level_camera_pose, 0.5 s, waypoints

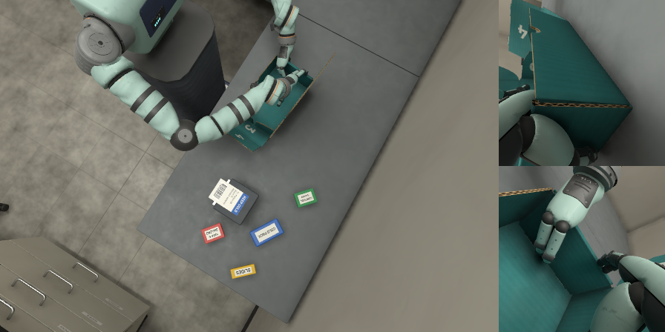R 146 1023 443, 22 97 -7, 62 -8 78, 81, tips 13 -31 89, 16 114 86, 3 115 88. L 145 1069 539, 44 88 -20, 43 -1 90, 5, tips 10 -31 103, 17 -48 103, 4 -51 104. Base. Camera 1888, 0 99 16, 100 0 0
R537756361522597493562492578081t500500500i500500500m500500500 L536767385544588480543499590005t500500500i500500500m500500500 B500500500

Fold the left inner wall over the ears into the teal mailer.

R531744356516598489562499578081t500512510i502495504m501495503 L536767385543588480543500590011t499503500i500497500m500497500
